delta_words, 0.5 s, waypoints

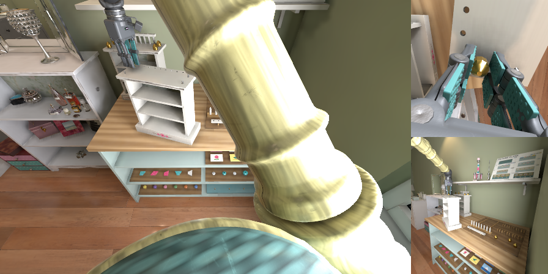R -307 279 695, 0 100 0, -39 0 -92, 21. Base. Camera 614, 0 73 69, 100 0 0

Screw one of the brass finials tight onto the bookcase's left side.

R down 4 away 1 ccw 6 open 12 B500500500
